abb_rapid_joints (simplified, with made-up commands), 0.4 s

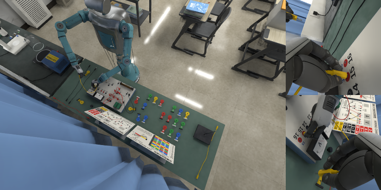R joints 102 23 -124 81 83 -18 -14, 602 -75 189, 44 -12 -89, 26 97 0, 5, tips 15 35 124, 24 55 125, 6 54 125. L joints 45 17 -48 63 69 -34 -69, 605 69 61, 49 -7 -87, -25 95 -21, 0, tips 13 -42 123, 24 -61 126, 5 -52 124. Torso joints 378. Base. Camera 897 909 1378, -32 -22 -92, -47 88 -5
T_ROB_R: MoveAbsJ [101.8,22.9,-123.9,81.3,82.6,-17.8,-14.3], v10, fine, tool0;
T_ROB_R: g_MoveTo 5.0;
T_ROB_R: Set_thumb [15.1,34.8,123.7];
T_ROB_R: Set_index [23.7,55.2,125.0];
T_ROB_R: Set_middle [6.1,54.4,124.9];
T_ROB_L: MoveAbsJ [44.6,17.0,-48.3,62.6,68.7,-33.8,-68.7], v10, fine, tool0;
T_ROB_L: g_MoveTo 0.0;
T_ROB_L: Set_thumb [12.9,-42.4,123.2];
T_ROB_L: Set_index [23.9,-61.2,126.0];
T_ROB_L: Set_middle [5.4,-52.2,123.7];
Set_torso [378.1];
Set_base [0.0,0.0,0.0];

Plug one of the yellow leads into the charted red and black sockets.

T_ROB_R: MoveAbsJ [101.7,22.8,-123.8,80.8,83.6,-17.8,-15.3], v10, fine, tool0;
T_ROB_R: g_MoveTo 0.0;
T_ROB_R: Set_thumb [16.0,43.4,121.0];
T_ROB_R: Set_index [22.6,50.3,123.2];
T_ROB_R: Set_middle [6.4,51.4,123.9];
T_ROB_L: MoveAbsJ [44.3,16.2,-48.3,59.7,70.5,-33.2,-71.8], v40, fine, tool0;
T_ROB_L: Set_thumb [19.1,-60.6,115.7];
T_ROB_L: Set_index [21.3,-46.9,121.0];
T_ROB_L: Set_middle [5.8,-45.5,120.5];
